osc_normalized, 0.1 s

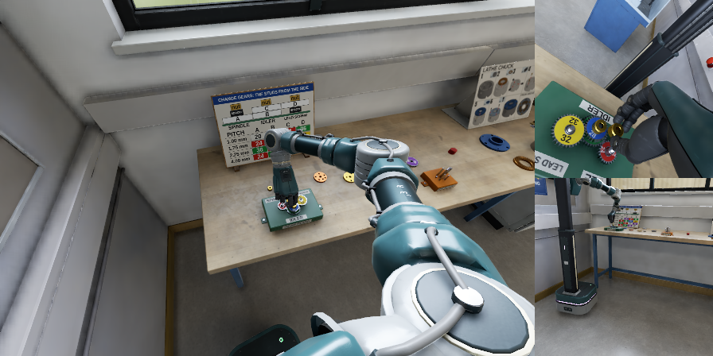R 464 -274 958, -8 2 -100, -97 21 8, 11, tips 16 30 124, 24 58 125, 7 54 125, -10 43 56, -22 42 51. Base. Head -25 51. Camera 124 -36 1600, 57 -26 -78, -42 -91 0

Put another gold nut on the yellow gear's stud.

[0.001, -0.060, 0.011, -0.001, 0.004, 0.099, 0.99, -0.002, -0.009, 0.003, 0.002, 0.005, 0.008, 0.000, 0.007, 0.007, 0.000, 0.000, 0.000, 0.000, 0.000, 0.000, 0.000, 0.000, 0.000, 0.000, 0.000]
